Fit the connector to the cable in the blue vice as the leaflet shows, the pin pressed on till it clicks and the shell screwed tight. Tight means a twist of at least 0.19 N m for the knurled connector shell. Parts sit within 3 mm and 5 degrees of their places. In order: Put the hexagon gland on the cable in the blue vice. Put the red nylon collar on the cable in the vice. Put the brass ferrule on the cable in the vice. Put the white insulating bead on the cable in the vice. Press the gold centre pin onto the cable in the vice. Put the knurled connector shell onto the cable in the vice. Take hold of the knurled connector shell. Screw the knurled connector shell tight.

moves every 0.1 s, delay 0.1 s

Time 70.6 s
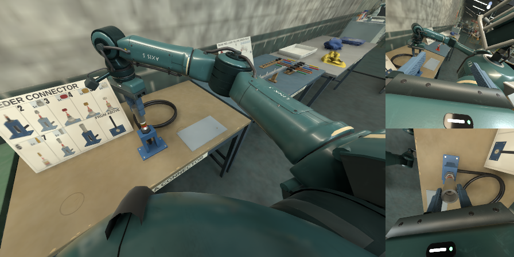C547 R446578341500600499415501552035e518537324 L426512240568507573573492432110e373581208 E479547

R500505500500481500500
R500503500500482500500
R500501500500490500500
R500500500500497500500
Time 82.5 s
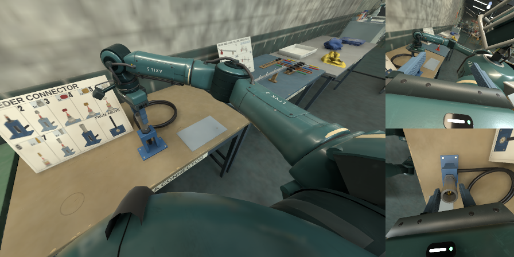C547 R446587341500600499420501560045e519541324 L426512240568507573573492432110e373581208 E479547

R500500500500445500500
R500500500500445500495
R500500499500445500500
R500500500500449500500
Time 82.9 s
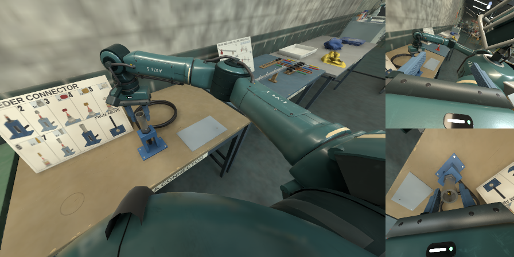C547 R446587341500600500402500482040e519540324 L426512240568507573573492432110e373581208 E479547

R500500500500469500500
R500500500500490500500
hold
R500500500500500500460
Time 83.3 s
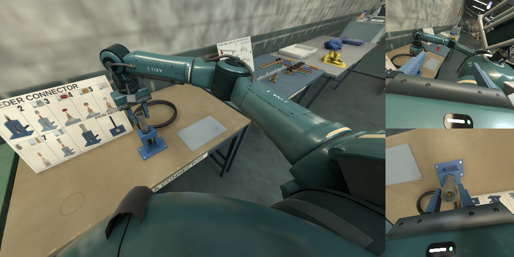C547 R446587341500600500422500437040e519540325 L426512240568507573573492432110e373581208 E479547

hold
hold
hold
R500500500500504500500
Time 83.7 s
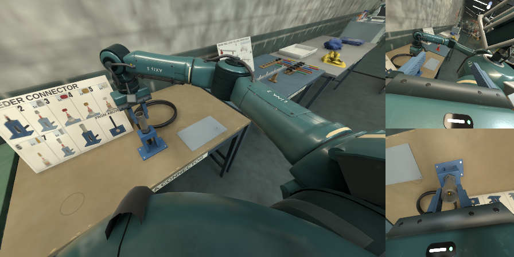C547 R446587341500600500422500437034e519540325 L426512240568507573573492432110e373581208 E479547

R500500500500523500500
R500500500500544500500e498504499 Le501500500
R500500500500553500500
R500500500500554500500
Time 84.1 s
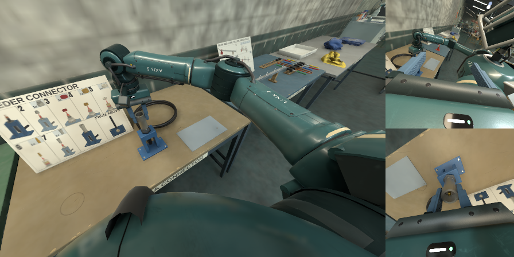C547 R446587341500600500405500468034e519541325 L426512240568507573573491432110e373582208 E479547

R500500500500555500500
R500500500500555500500
R500500500500554500500
R500500500500554500500
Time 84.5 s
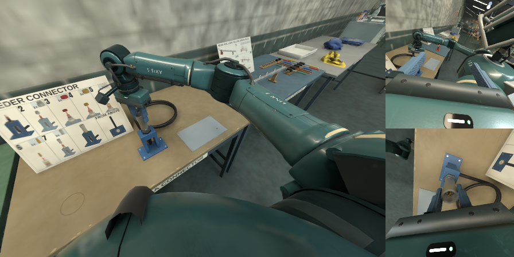C547 R446588341501600500412501548034e519542324 L426512240568507573573491432110e373582208 E479547

R500500500500555500500
R500500500500555500500
R500500500500555500500
R500500500500555500500
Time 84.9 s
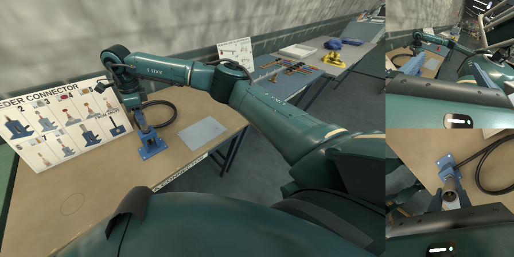C547 R446588341500600499477501597034e519542324 L426512240568507573573491432110e373582208 E479547

R500500500500554501500e502507500
R500500500500554501500
R500500500500555500500
R500500500500555500500
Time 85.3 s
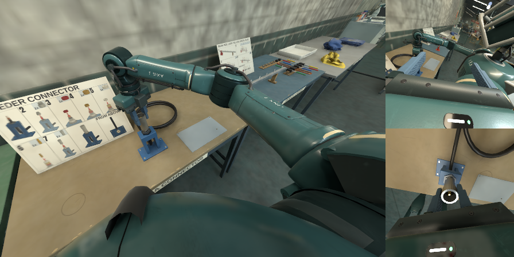C547 R446589341500600499556501583034e519546324 L426514240568507573573491432110e374583209 E479547

R500500500500555500500
R500501500500555500500
R500501500500554500500
R500501500501554500500
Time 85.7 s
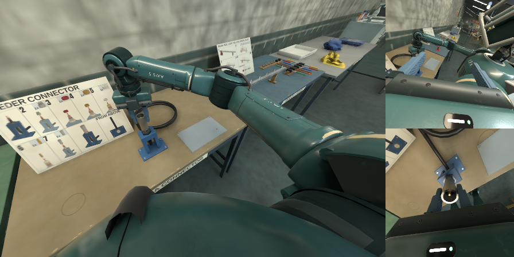C547 R447589341500600499599500513034e519547324 L426514240568507573573491432110e374583209 E479547

R500501500501555500500
R500501500500555500500
R500501500500555500500
R499501500500551500500
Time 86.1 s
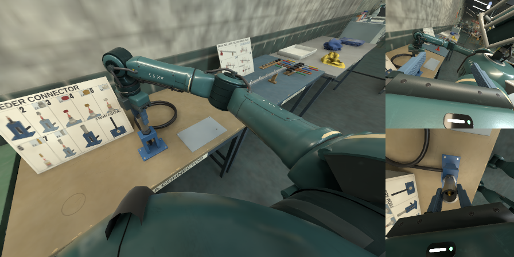C547 R447589341500600500577500436034e519548324 L426514240568507573573491432110e374583209 E479547

R500501500501531500500
R500501500501511500500
hold
hold
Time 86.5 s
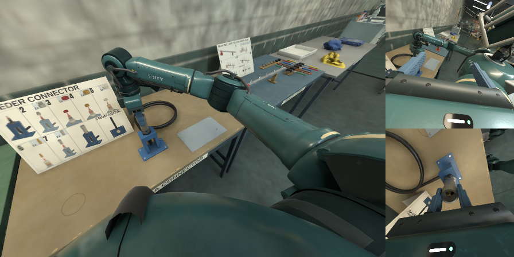C547 R446589341500600501537501407034e518549324 L426514240568507573573492432110e374583209 E479547

R500501500500499500510
hold
hold
hold
